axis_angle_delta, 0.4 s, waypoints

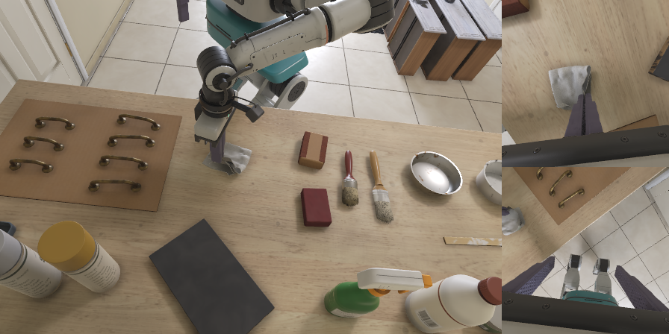R 366 70 250, 0 0 -100, 0 -100 0, 128. L 461 393 46, 1 1 -100, 86 51 1, 3. Camera 728 748 666, -41 -37 -83, -75 65 8

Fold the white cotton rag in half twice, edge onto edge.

right position: 0.0 0.0 0.0
left position: -2.6 -2.0 2.8; rotation: -0.06 0.05 -1.00 5.5; gripper: 0.4
